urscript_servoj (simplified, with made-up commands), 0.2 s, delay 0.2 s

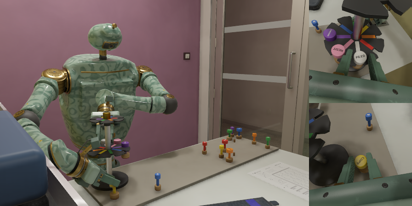R joints 74 37 -58 52 -91 96 -117, 627 -221 72, 0 81 -59, 100 0 0, 26. L joints 82 -4 -88 110 54 -110 -68, 455 -165 152, 69 -40 -60, -50 -87 0, 36. Torso joints 221. Base. Camera 1327 -560 458, -80 58 -18, 59 81 -1
right: servoj([1.2865, 0.6443, -1.0061, 0.9035, -1.5917, 1.6751, -2.0481])
right: rq_move(194)
left: servoj([1.4258, -0.0651, -1.5314, 1.9272, 0.9421, -1.9166, -1.1900])
left: rq_move(173)
set_torso([0.221])
set_base([0.000, 0.000, 0.0000])

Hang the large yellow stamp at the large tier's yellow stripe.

right: servoj([1.3251, 0.6955, -1.0047, 0.9645, -1.5911, 1.7145, -2.0095])
right: rq_move(200)
left: servoj([1.4190, -0.0005, -1.4953, 2.0823, 1.0378, -2.0750, -1.0988])
left: rq_move(161)
